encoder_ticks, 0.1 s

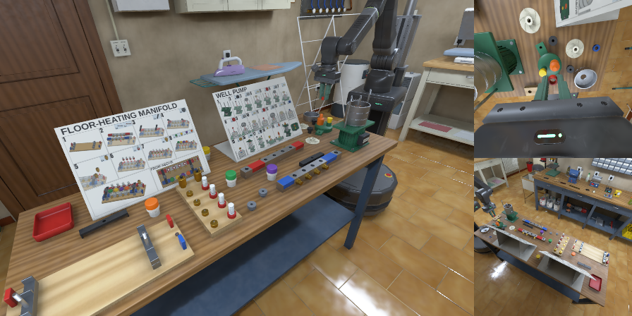R joints 3 43 80 0 58 8, 589 -91 956, 0 0 -100, -18 -98 0, 18. Torso joints 486. Base. Camera 1655 383 1297, -59 -61 -52, -70 71 -4
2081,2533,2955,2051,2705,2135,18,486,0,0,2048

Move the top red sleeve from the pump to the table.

2128,2566,2976,2047,2650,2089,0,486,0,0,2048
